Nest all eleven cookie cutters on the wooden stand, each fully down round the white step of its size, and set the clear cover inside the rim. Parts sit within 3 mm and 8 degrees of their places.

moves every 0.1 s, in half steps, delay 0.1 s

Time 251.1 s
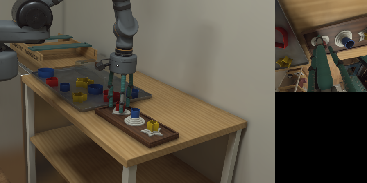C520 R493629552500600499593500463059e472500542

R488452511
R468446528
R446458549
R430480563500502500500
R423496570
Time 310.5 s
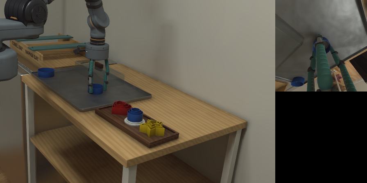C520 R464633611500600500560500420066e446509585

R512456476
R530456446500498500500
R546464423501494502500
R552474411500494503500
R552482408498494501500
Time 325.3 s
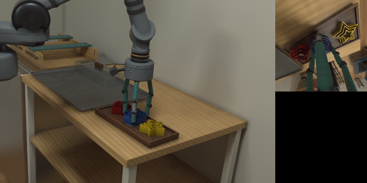C520 R508629533500600501579500439078e480503525

hold
hold
R500506500501500502513
hold
R500504500
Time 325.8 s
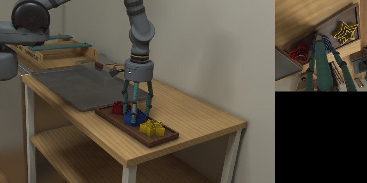C520 R507629533500600500579500439081e480504525

hold
hold
hold
R500488500
R500468500
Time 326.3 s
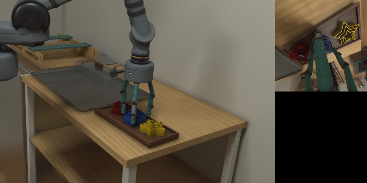C520 R508629533500600500579500439091e480503525

R496448508
R491432521501502502500
R484436546501508502500
R475458575503514500500
R466482596503516500500
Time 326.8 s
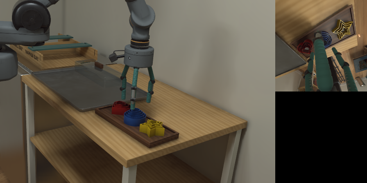C520 R505614540500600502577501436091e470493529

R463492603503518500500
R465496602503518500500
R465496599504518502500
R465496599504518502500
R466494601503518500500
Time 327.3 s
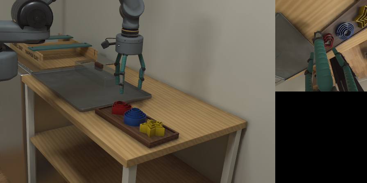C520 R496612567500600504565503424091e463493546

R465494602503516500500
R464496600506516501500
R464496597506518501500
R465496599506518501500
R466496601504518502500
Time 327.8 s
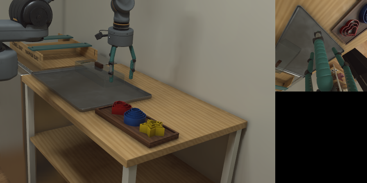C520 R487611595500600507551506414091e455496563

R465496599504518502500
R465494599506516501500
R465494599506516501500
R465496599504518502500
R465496599504518502500
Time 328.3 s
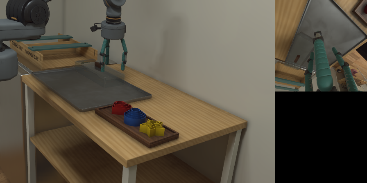C520 R478610622500599510535510407091e448503578

R465496599506518501500
R465494599506518501500
R466496601506516501500
R466500601506516501500
R469504594506516501500
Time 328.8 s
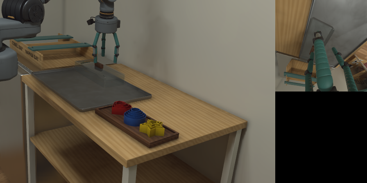C520 R468609650500599514519513403091e440516594

R474510577503512500500
R484516553503508500500
R492518530504504499500
R501514514
R500508507
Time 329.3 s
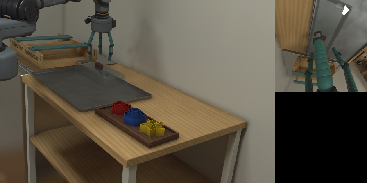C520 R463612664500599515510515402091e436530601

R501504504
hold
hold
hold
hold
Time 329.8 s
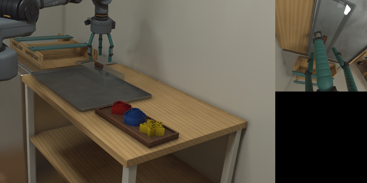C520 R463613665500599516510516402091e436531602

R502510499496500495460
R502520499494500492460
R499526498496500495460
R500526500499500498462
R502520499
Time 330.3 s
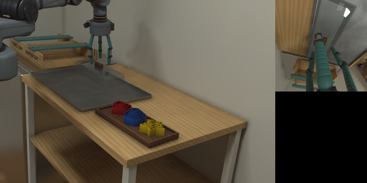C520 R464617665504599513511513401073e435534603

R500512500
R500504503
hold
hold
hold
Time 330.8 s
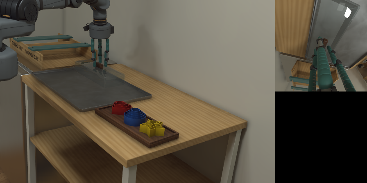C520 R464620665504599513511513401047e435536603

R499500498500500500472
hold
R500500500
hold
hold
hold
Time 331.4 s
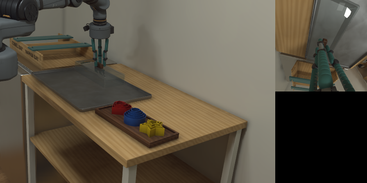C520 R463620665504599513511513401030e435535603

hold
hold
R501490502
R501470502
R508452487
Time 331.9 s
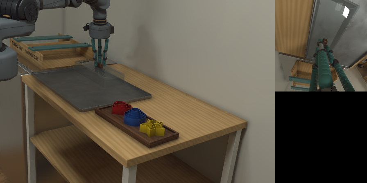C520 R463618665503599513511513401028e435534603

R516446457
R525450428
R531464409498500504500
R532480401
R535490401495498504500
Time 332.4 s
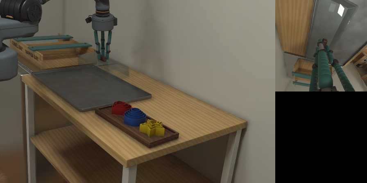C520 R469607649504599514511513402028e440509590

R534490399
R534488399497500502500
R532488401498500504500
R535488401495500504500
R536488403495500504500
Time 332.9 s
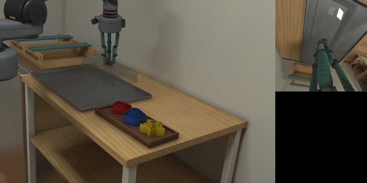C520 R478604622502599513512513402028e447497573

R534490404
R535490401497498502500
R535488401
R534488404498500504500
R534488404
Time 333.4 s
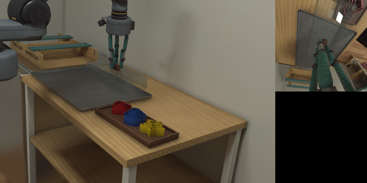C520 R488601595500599511513511401028e454490556

R536488403497500502500e525488433
R536488403
R536488403498498501500
R534488404500498503500
R534488404498500504500
